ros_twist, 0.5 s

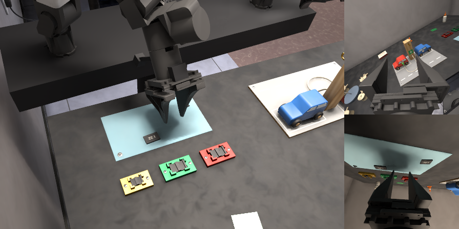R 330 -135 28, 62 4 -79, -5 100 0, 38. L 281 315 199, 91 -34 -25, -41 -88 -26, 75. Camera 680 -345 522, -55 33 -77, 44 89 6

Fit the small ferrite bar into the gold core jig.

right_twist: {linear: {x: -0.030, y: 0.086, z: 0.034}, angular: {x: -0.02, y: 0.20, z: 0.19}}
right_gripper: {position: 0.038}
left_twist: {linear: {x: 0.000, y: 0.000, z: 0.000}, angular: {x: 0.00, y: 0.00, z: 0.00}}
left_gripper: {position: 0.075}
